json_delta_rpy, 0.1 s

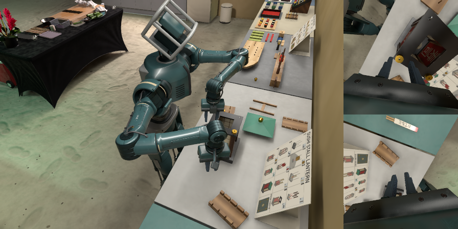R 399 -388 320, -1 1 -100, -86 -51 0, 21. L 303 -60 268, 1 0 -100, 93 36 1, 43. Base. Camera 502 -935 1086, -33 67 -66, 91 41 -4

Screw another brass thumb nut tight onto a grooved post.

{"left": {"position": {"x": 6.3, "y": 13.4, "z": 4.8}, "rotation": {"roll": -0.1, "pitch": -0.1, "yaw": 5.9}, "grip": 0.41}}
